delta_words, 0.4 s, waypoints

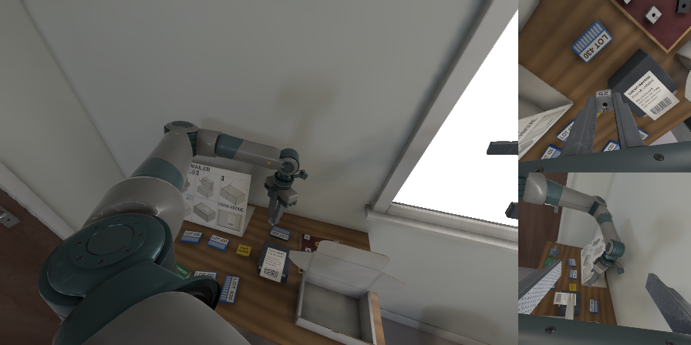R 383 180 218, -79 33 52, 49 -19 85, 128. L 54 592 457, -14 99 -9, 55 0 -84, 24. Base. Camera 780, 0 62 78, 100 0 0

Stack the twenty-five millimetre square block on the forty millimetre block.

R right 0 L left 164 up 13 near 2 cw 16 close 24 B500500500
